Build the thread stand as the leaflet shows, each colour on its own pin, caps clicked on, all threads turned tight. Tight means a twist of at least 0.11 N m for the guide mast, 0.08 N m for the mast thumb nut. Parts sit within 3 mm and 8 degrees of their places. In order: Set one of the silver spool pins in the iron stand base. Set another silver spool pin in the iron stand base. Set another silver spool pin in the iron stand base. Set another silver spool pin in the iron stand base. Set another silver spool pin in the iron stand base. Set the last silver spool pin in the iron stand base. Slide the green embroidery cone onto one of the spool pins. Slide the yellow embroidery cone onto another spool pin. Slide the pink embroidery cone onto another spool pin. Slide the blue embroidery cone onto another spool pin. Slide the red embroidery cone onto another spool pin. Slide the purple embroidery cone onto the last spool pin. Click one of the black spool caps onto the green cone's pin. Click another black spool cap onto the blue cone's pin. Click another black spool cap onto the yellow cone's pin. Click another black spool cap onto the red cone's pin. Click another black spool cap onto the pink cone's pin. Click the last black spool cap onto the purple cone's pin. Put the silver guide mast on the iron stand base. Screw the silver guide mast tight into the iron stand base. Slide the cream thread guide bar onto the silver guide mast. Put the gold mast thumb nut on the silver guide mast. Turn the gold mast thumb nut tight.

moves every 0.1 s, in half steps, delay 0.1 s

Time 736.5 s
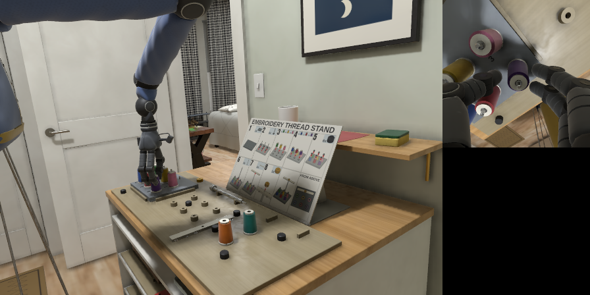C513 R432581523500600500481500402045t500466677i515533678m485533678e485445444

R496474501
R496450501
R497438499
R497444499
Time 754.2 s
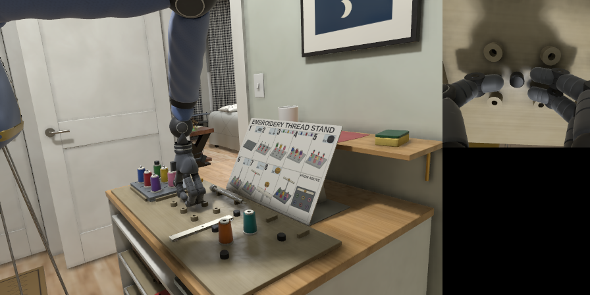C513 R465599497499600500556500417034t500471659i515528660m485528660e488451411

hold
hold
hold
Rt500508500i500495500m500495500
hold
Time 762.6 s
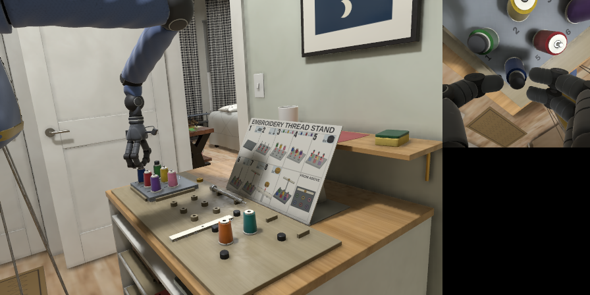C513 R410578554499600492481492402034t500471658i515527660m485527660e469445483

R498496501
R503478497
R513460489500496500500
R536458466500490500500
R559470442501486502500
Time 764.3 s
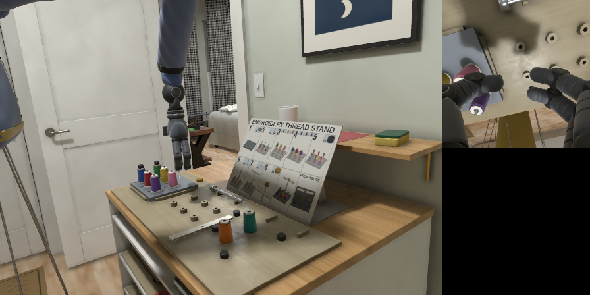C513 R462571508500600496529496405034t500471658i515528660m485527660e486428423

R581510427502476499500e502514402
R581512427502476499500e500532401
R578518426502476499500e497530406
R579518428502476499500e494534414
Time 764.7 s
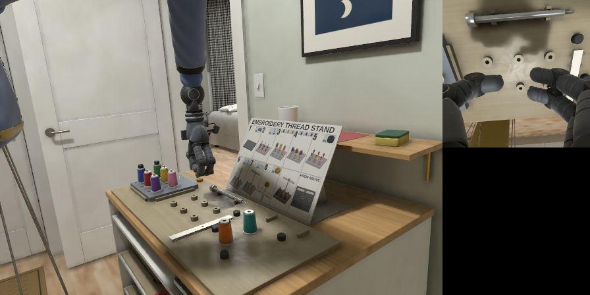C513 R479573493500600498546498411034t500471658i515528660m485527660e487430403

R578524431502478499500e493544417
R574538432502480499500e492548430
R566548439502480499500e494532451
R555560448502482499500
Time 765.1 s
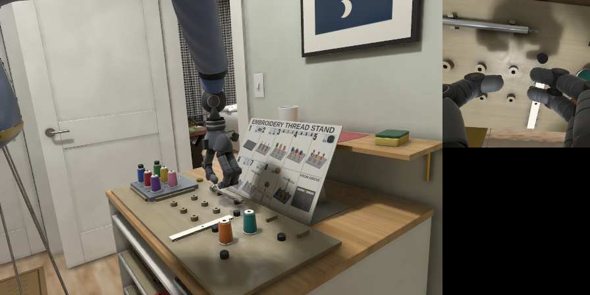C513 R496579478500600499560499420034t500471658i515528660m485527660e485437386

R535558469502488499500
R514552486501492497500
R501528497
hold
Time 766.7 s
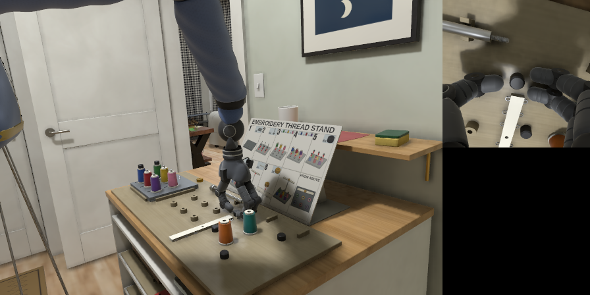C513 R505599470500600500568500427034t500471658i515528660m485527660e485448385

hold
hold
hold
R496496501
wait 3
Rt500506500i500495500m500495500
hold
Rm500495500
Rt500503500i500495500m500495500
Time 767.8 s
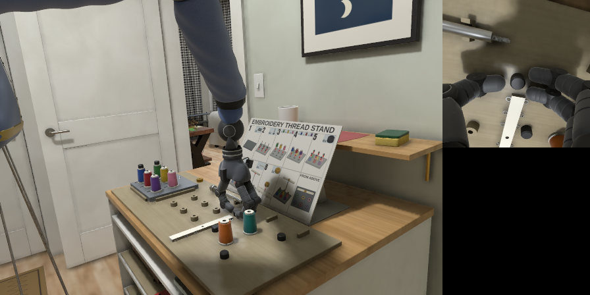C513 R505599470500600500568500427027t500475658i515525660m485524660e485448385

Ri500495500m500495500
Rt500502500i500495500m500495500
Rt500503500i500495500m500495500
Rt500504500i500495500m500495500
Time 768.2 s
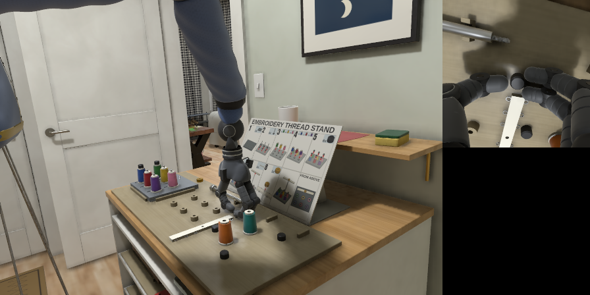C513 R505599470500600500568500427019t500478658i515519660m485519660e485448385

Rt500504500i500495500m500495500
Rt500504500i500495500m500495500
Rt500499500i500499500m500499500
Rt500502498i500499498m500498498
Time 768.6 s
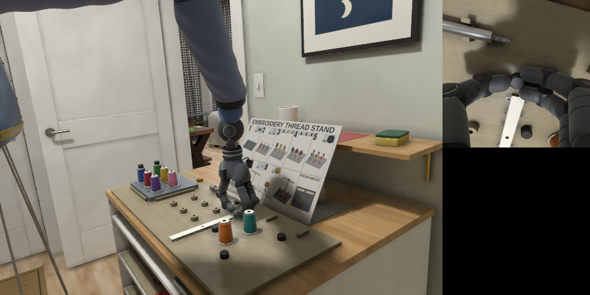C513 R505599470500600500568500427011t500481659i515515660m485514661e485448385

Rt500504497i500497498m500496497
Rt500507496i500496497m500495497
R498486501t500506497i500496498
R496466501500502500500t500506497i500495498m500494497
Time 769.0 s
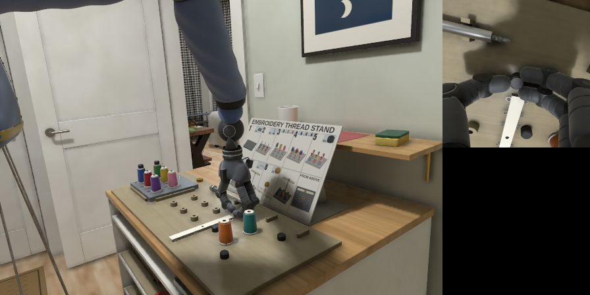C513 R505599470500600500568500427010t500481658i515514659m485514660e485448385

R491442510500506500500t500506498
R480420521500512500500
R463414538498518501500e501460508
R448422553498522501500e504464533
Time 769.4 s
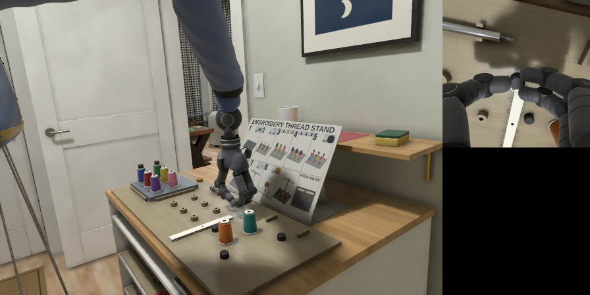C513 R504589472500600501565500424009t500482657i515514660m485514660e485443383

R437438568498524501500
R431448577498526501500
R425460577498526501500
R424466579500526500500
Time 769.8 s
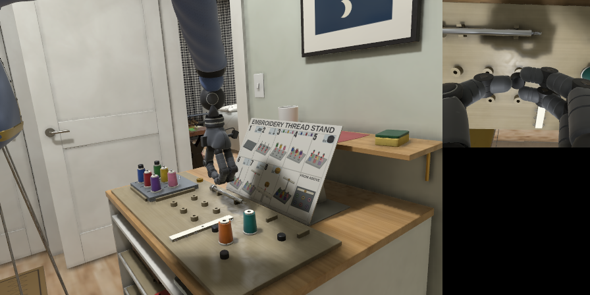C513 R492575485500600500551500414009t500483658i515514660m485514660e486437390

R424474579500526500500e507500572
R422478580498528501500e506502581
R423480582498528501500e506506580
R421484583500528500500e503510578
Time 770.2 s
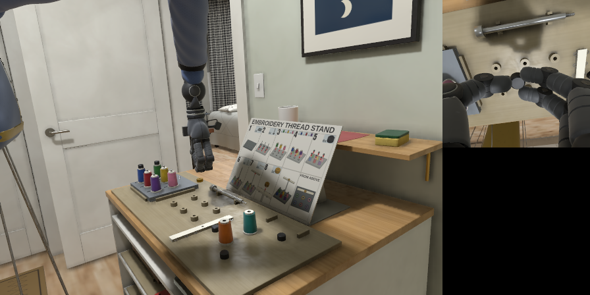C513 R476570501501600500533500405009t500483658i515514660m485514660e488436405

R423486582500528500500e500512582
R422490580500528500500e497514585
R421490583500528500500e494516588
R420494581500526500500e489518592
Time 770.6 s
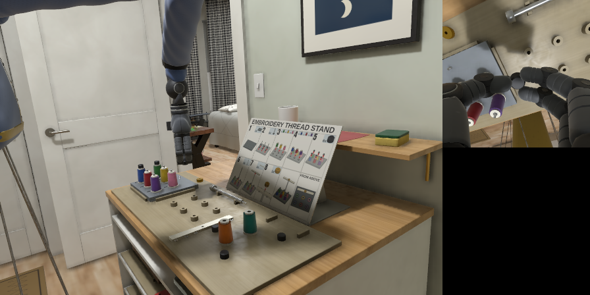C513 R460567518500600500513500401009t500483658i515514660m485514660e487438424

R423496582500524500500e487520591
R423494582500524500500e483518593
R423498582500524500500t500504499i500494497e480520592
R423506578500520500500e475516594
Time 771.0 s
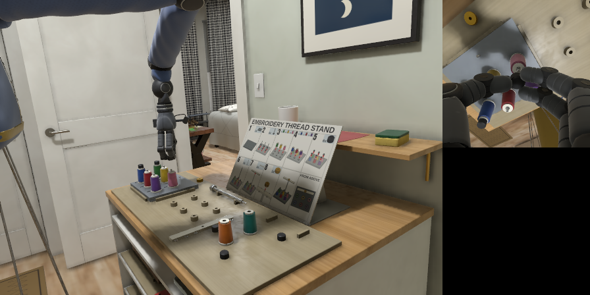C513 R444566535500600500494500400009t500483658i515514660m485514660e484441444

R439516563502516499500e473492584
R462526539502510499500e480488557
R481528516500506500500
hold
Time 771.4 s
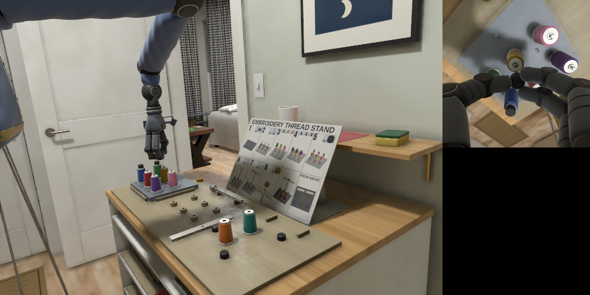C513 R432570548500600500482500402009t500482658i515514660m485514660e479441462

R498502501
hold
hold
R498500501
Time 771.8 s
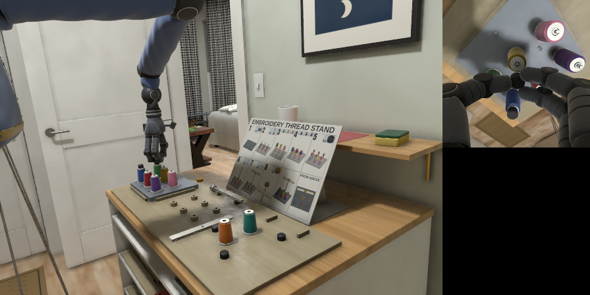C513 R431572549500600500481500402009t500482658i515514660m485514660e479442463

R504502500
R508502499498500501500
R510500498
R508502499498500501500
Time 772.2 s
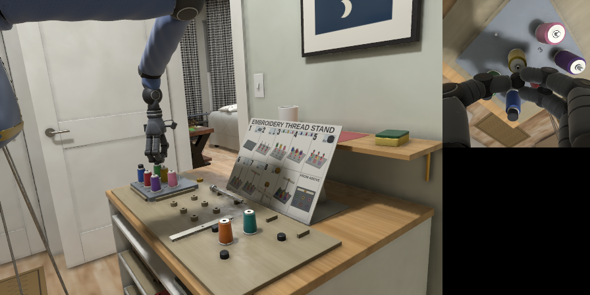C513 R433573549500600499481499402009t500482658i515514660m485514660e479442463

R508502499496500500500
R508502499
R507502502
R502506499
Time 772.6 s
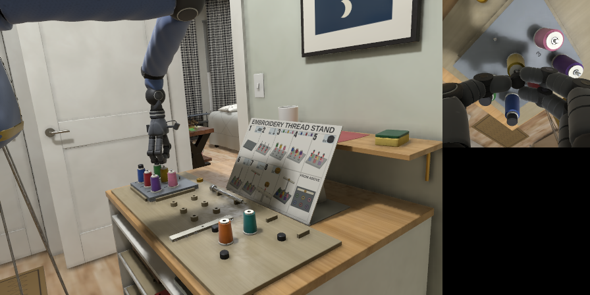C513 R435573548499600497481497402009t500482658i515514660m485514660e479442463

R498510501
R498510501
R498510501
R498510501
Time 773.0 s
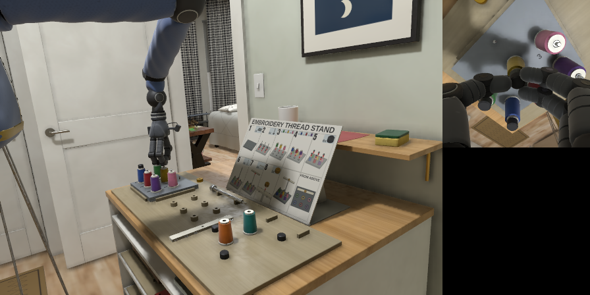C513 R435576548499600497481497402009t500482658i515514660m485514660e479444463

R498508501t500503499i500496497m500495497
R498504501
hold
Ri500496498
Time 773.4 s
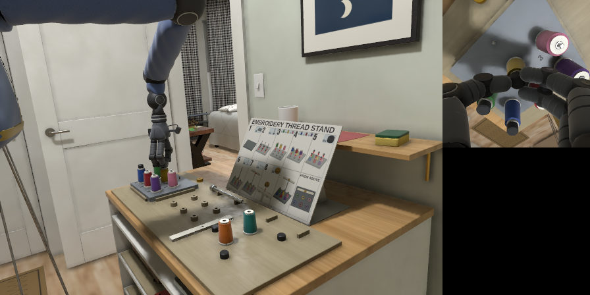C513 R436578548499600497481497402010t500482658i515514660m485514660e479445463

hold
hold
R496502501
R496504501t500506498i500494497m500493497
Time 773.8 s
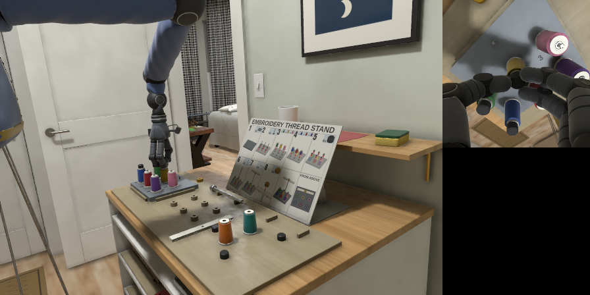C513 R436578548499600497481497402010t500482658i515514660m485514660e479445463

R496506500t500510495i500491495m500490495
R497510499t500512494i500489494m500489494
R498512501t500513494i500488494m500487494
R498514501m500487493
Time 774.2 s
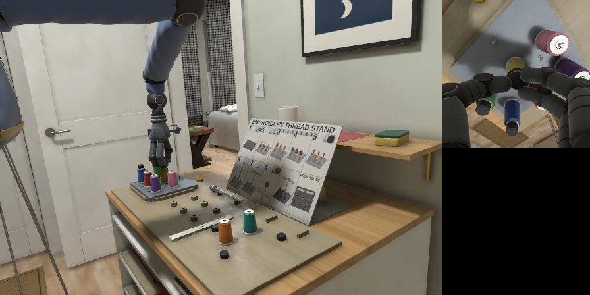C513 R436578548500600497481497402009t500482657i515514659m485514659e479446463

hold
Rt500513493m500488494
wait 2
R496506501t500507497i500494498m500493498
R496500501t500500501i500499500m500499500
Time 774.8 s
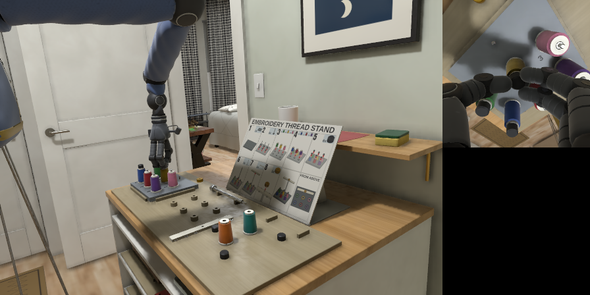C513 R436578548500600497481497402009t500483657i515514659m485514659e478446464

R496500501t500498500i500501500m500501500
Rt500497500i500503500m500503500
Rt500496500i500504500m500504500
Rt500491502i500510500m500510500
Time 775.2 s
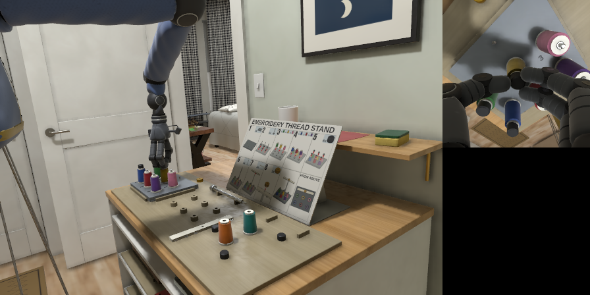C513 R436578548499600497481497402012t500481657i515515659m485515659e478446464

Rt500490501i500513500m500514500
Rt500493501i500510500m500510500
Ri500505501m500505501
Ri500501501
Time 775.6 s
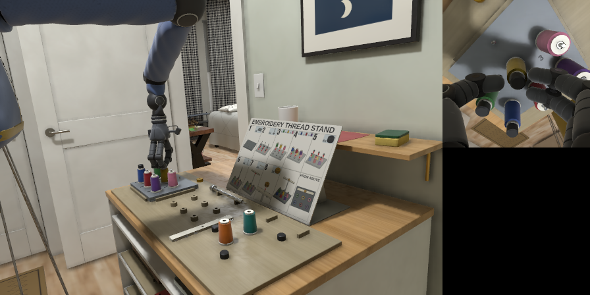C513 R435578548499600497481497402033t500471659i515527659m485527660e479446463

R498494501
R497472499
R502452493500502500500
R515454462500506500500
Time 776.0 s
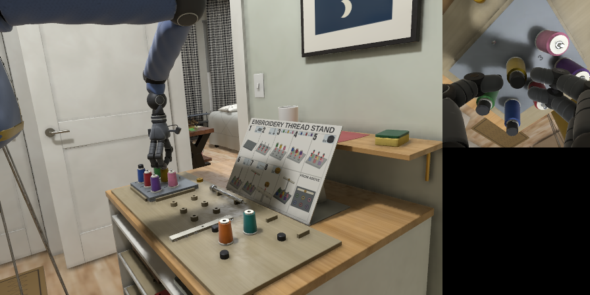C513 R435577548499600497481497402035t500470659i515528660m485528660e479445463

R531474426500508500500e525476421
R542490400500508500500
R544496394500508500500
R544498394498510501500
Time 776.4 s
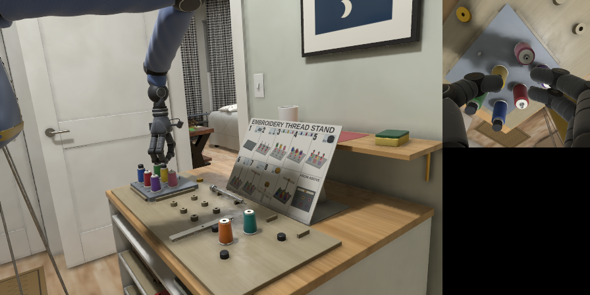C513 R441570535500600498476498403035t500470659i515528660m485528660e483439448

R545498396498512501500
R545496396500512500500e513494381
R542498395500510500500e508490383
R542498395500510500500
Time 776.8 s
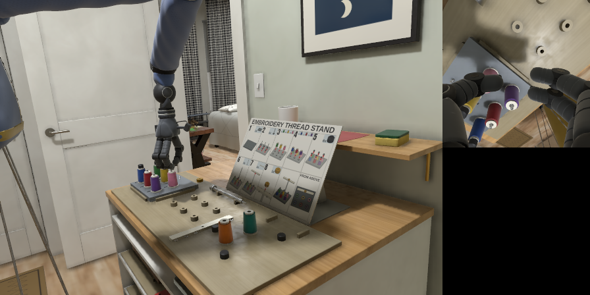C513 R452570512499600498468498405035t500470659i515528660m485528660e487438424

R544498394499512498500
R546498394499512498500
R546498394498512501500e486496378
R544496394498512501500e481496381
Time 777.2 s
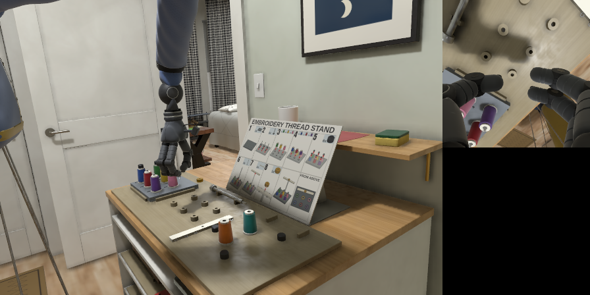C513 R462570490500600499461499408035t500470659i515528660m485528660e487437398

R543496397500512500500e475496383
R542498395499512498500
R544498394499512498500
R544498394500512500500
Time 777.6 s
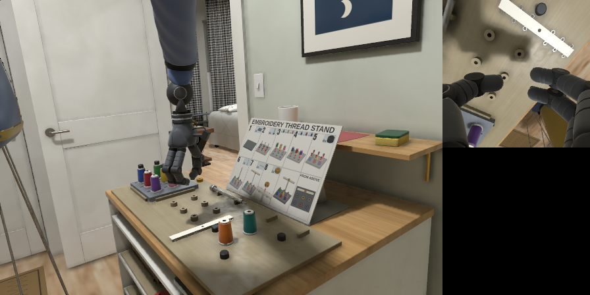C513 R471570468499600499453499412035t500470659i515528660m485528660e482436373

R544496394500512500500e455500387
R544498394499512498500e453500396
R545498396499512498500e450502399
R545498396500512500500e447508405
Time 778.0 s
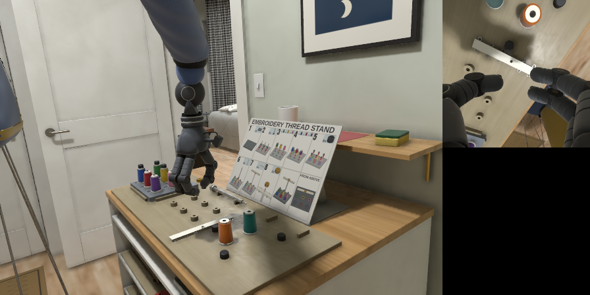C513 R481570445499600499446499416035t500470659i515528660m485528660e473436350

R544498399500510500500
R541520402499510498500
R536544413499510498500
R528572435499510498500
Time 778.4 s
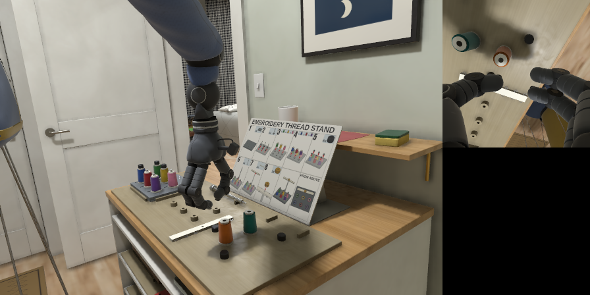C513 R491572424499600500439500420035t500470659i515528660m485528660e462439331

R516588459499508498500e499534498
R505582481499506498500e506540504
R500562496e501544502
R496532500
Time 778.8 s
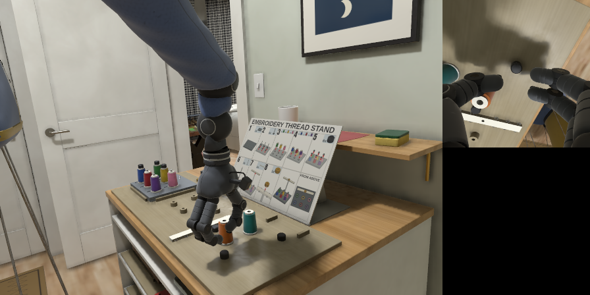C513 R496589413499600500435499424035t500470659i515528660m485528660e461446329

R496508501
hold
hold
R500510500
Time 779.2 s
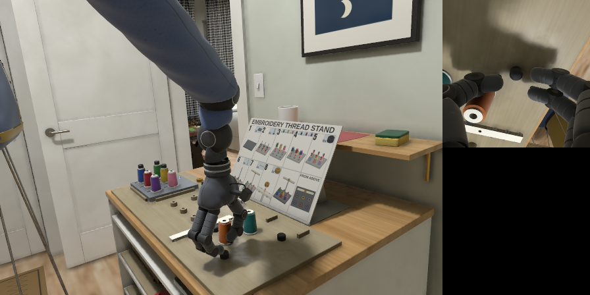C513 R496593413500600500434500424035t500470659i515528660m485528660e461449329

R502524499
R500528500
R498520501
R496510501
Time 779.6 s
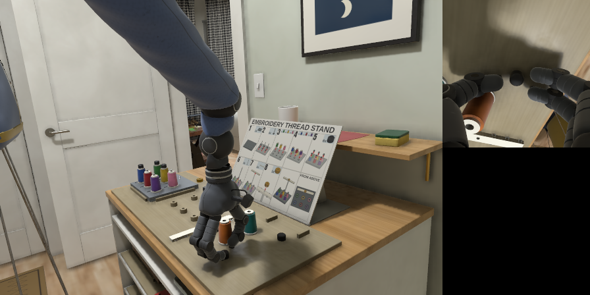C513 R496597413500600500435500424035t500470659i515528660m485528660e462451330

hold
hold
hold
Rt500506500i500495500m500494500
hold
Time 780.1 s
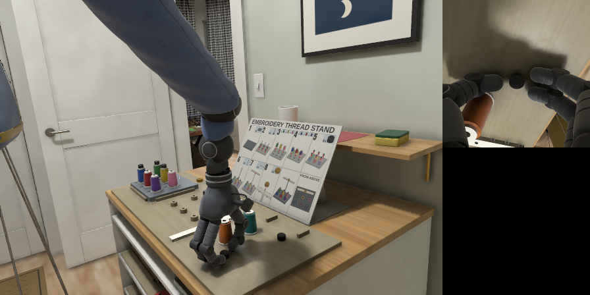C513 R496599413500600500435500424035t500470659i515528660m485528660e462452330

Ri500495500
Rt500503500i500495500m500494500
Ri500495500m500494500
Rt500502500i500495500
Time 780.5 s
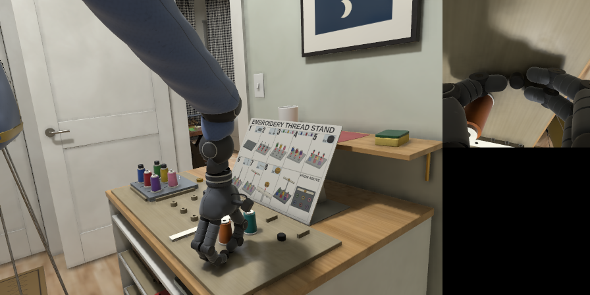C513 R496599413500600500435500424023t500476659i515523660m485522660e462452330

Rt500503500i500495500m500494500
Rt500504500i500495500m500494500
Rt500504500i500495500m500494500
Rt500504500i500495500m500498500
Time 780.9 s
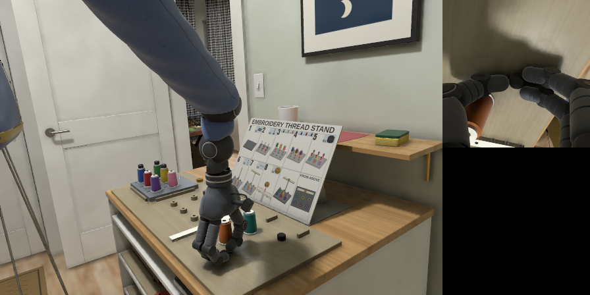C513 R496599413500600500435500424014t500479659i515517660m485515661e462452330

Rt500500499i500499499m500499499
Rt500502498i500498499m500497498
Rt500505497i500497498m500495497
Rt500505497i500497498
